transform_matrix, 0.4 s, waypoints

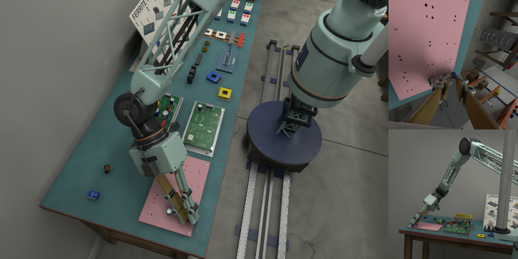R 435 857 45, -57 45 -69, -79 -6 61, 21. Base. Camera 417 1045 772, 9 -54 -84, -96 -28 7
matrix: -0.233 -0.790 -0.567 0.435 -0.888 -0.065 0.455 0.857 -0.396 0.609 -0.687 0.045; gripper: 0.021
base: 0.000 0.000 0.000

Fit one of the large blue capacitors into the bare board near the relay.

matrix: -0.123 -0.922 -0.368 0.426 -0.874 -0.075 0.480 0.858 -0.470 0.381 -0.796 0.046; gripper: 0.000
